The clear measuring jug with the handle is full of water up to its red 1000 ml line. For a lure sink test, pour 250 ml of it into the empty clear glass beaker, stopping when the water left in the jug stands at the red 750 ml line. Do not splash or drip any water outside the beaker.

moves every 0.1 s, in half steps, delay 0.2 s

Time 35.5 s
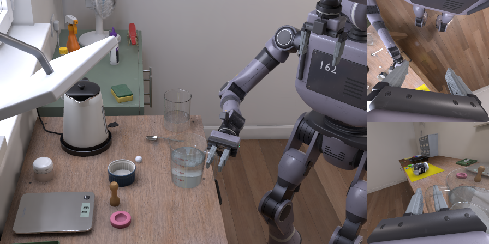C532 R533738563465520409406495535028e558739684 L605655588501600501576500435094e674616576

R516502535
R518500543e513506542
R524496553e515506551
R529488560500500500540e513500559
R532474565500500500540e508490562
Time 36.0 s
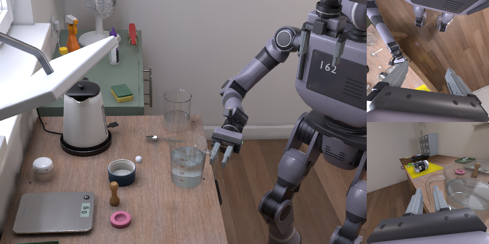C532 R537739571465521409406495535028e560740692 L605655588501600501576500435094e674616576

R530460563500500500540e501482558
R529452558500500500540e496478552
R525452551500500500540e493478546
R519460541500500500539
R513470530
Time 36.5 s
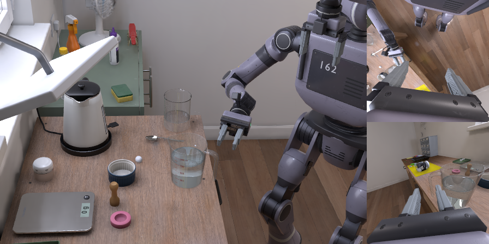C532 R545731587465521409406495535054e562737707 L605655588501600501576500435094e674616576

R507484514
hold
R500500500
hold
hold
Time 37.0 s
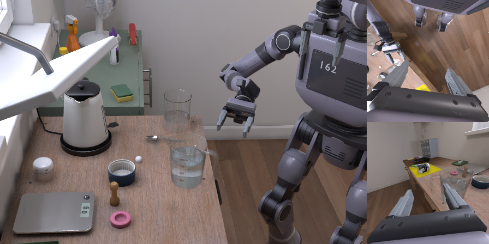C532 R548724594465521409406495535093e560733712 L605655588501600501576500435094e674616576

hold
hold
hold
R498502500
hold
